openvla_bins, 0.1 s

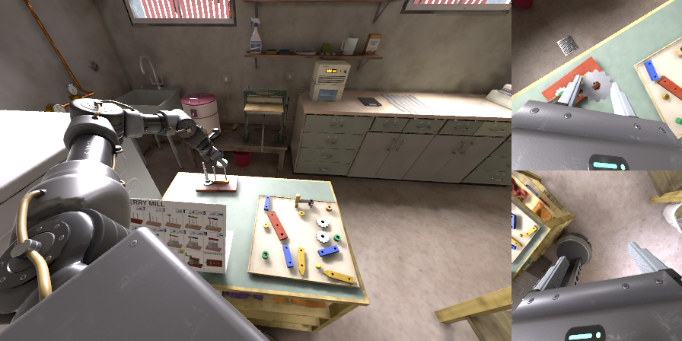R 613 274 211, 0 75 66, 82 38 -43, 110. L -169 -44 871, 36 46 81, 65 50 -57, 52. Base. Head 35 41. Camera 1547, 0 -75 -66

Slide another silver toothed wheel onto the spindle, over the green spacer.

128 128 127 128 128 128 255 129 128 128 128 128 128 98 128 128 129 128 128
